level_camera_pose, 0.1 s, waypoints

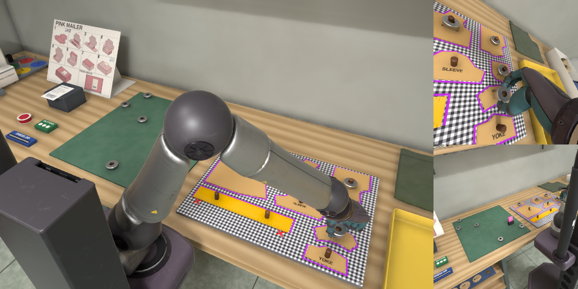R 311 700 533, 0 100 0, 84 0 55, 34, tips 16 22 124, 24 71 125, 6 71 125, -10 42 56, -22 42 51. Base. Camera 746, -1 61 79, 100 1 0
R578675383500600500584500555034t500500500i500500500m500500500r500500500l500500500 B500500500

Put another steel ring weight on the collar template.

R578677383500600500583500556019t501519495i499491498m500490497
